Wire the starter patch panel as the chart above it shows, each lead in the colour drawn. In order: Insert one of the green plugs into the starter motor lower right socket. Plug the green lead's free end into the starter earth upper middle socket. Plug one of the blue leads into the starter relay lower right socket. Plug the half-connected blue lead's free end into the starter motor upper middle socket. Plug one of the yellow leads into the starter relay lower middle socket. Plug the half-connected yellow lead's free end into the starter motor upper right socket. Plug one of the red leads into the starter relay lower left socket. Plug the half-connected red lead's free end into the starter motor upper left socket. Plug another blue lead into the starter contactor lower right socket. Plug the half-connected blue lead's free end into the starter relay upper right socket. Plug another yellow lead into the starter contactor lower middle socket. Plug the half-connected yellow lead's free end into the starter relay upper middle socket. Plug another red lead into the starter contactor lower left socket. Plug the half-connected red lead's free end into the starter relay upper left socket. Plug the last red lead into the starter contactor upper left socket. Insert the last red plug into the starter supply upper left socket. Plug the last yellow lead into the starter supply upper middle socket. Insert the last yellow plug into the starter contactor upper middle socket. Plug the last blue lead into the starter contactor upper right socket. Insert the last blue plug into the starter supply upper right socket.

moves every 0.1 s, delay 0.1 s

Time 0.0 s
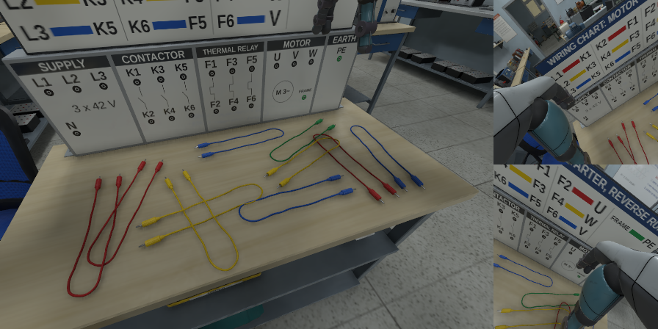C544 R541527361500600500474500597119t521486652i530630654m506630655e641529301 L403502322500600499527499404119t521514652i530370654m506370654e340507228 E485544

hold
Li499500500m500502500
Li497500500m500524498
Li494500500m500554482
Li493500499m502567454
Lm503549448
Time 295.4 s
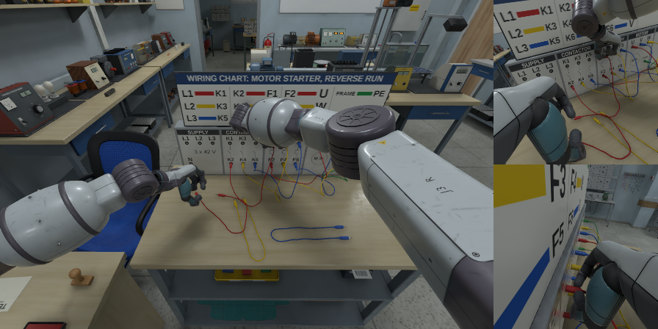C538 R528634446510590542599495487001t520542632i527570637m509556579e555556335 L453641374538592509480518404013t524465633i526418636m509445593e343596261 E500538

R480501476499497500500t501494500i499507499m500499503 L475518493513517500500e481472482
R475508477499496500500t503490502i499511499m500500507 L477517495511515499500e484470490
R477509482499493501500t503493501m500500507 L479514497509513499500
R481512487498489501500t502497501m500500507 L482514496506510499500
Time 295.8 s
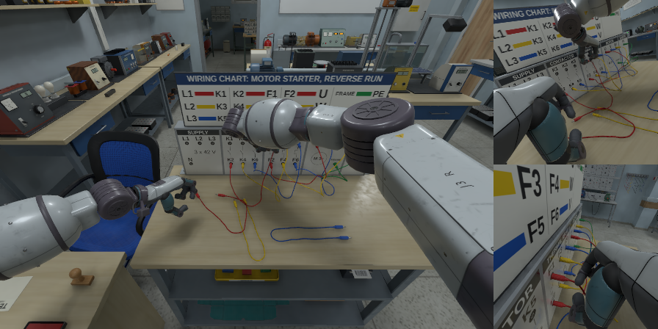C538 R519634437508590542600494492012t522535633i526578635m509555583e559555335 L442648372541590516457534417013t524465633i526418636m509445593e336586256 E500538

R484511490498487501500t502501500m500500506 L484511497505507499500
R484511491498486501500t501502500m500499506 L484510497505507499500e499510487
R480515489498481501500 L484512495504505499500e501519483
R473519487497474501500m500499503 L483514495502503499500
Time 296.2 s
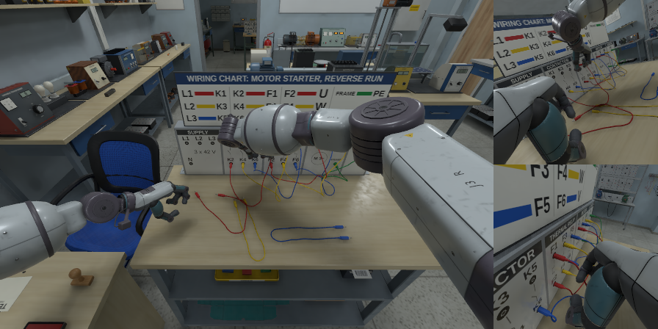C538 R511640433499591541599495512013t524535633i526581635m509555591e563555335 L435653370544588518449541425013t524465633i526418636m509445593e335588251 E500538

R470522485497470501500 L487509497
R470522485497469501500 L494504499
R470523485497469500500
R469522485497469500500
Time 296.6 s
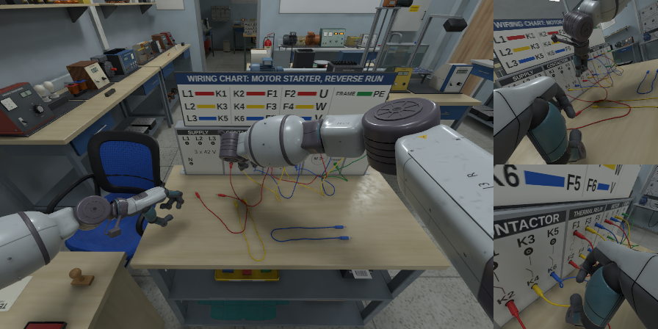C538 R498649427483593533585497553012t524535633i526581635m509554593e570555334 L431656369545587519448542426013t524465633i526418636m509445593e335590248 E500538

R469523485497468500500
R468524486498468500500
R469526487498469500500
R471529488497469500500
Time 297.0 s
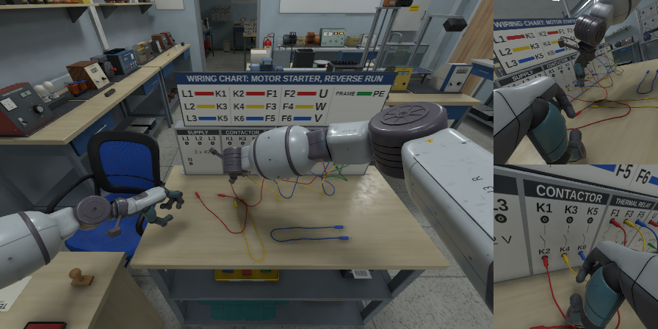C538 R484659420473594519553498585012t524535633i526581635m509554593e572558333 L431656369545587518448542426013t524465633i526418636m509445593e335590248 E500538

R475533490498474500500
R479536493499480500500
R485535495500488500500
R491528499e489516500
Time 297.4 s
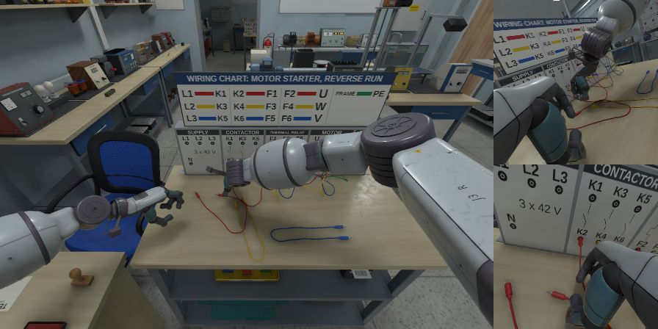C538 R474673415470595506521501598012t524535633i526581635m509554593e568566333 L431656369545588518448542426013t524465633i526418636m509445593e335590248 E500538

R497517501e492510500
hold
hold
hold
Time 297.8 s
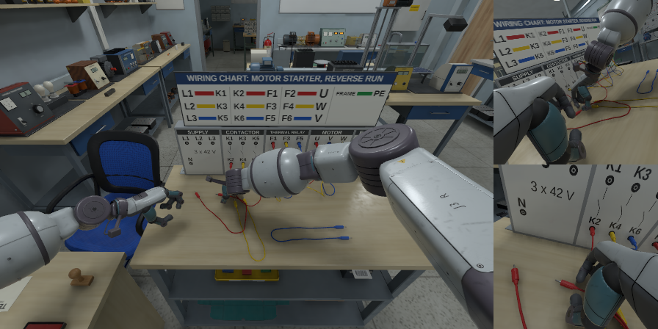C538 R473678416470595506520500598012t524535633i526581635m509554593e567568333 L431656369545587519448542426013t524465633i526418636m509445593e335590248 E500538

hold
hold
hold
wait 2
R497502504
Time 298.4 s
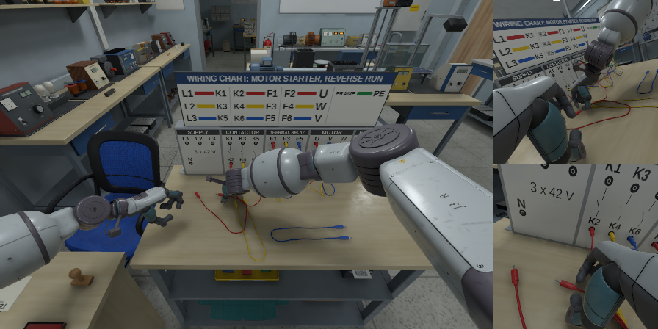C538 R473679416470595506520500598012t524535633i526581635m509554593e566568333 L431656369545588518448542426013t524465633i526418636m509445593e335590248 E500538

R494504508500501500500
R493509509
R495511508500501500500
R497511504500501500500
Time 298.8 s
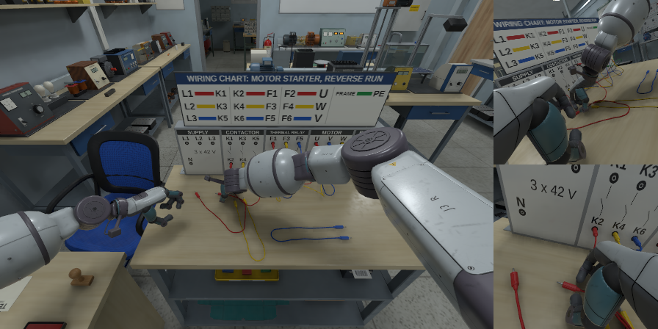C538 R471682419470595506521500598012t524535633i526581635m509554593e562571333 L431656369545588518448542426013t524465633i526418636m509445593e335590248 E500538

R500508502
R501505500
hold
hold
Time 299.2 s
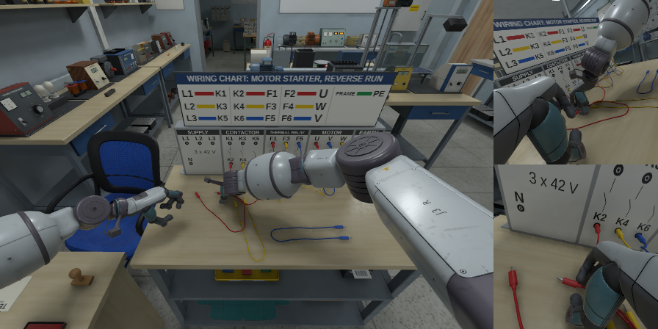C538 R470684419470595507522500598012t524535633i526581635m509554593e561573333 L431656369545588518448542426013t524465633i526418636m509445593e335590248 E500538

Rm499500500 L500501500
R500501500
R500497500
R500493501
R498491504
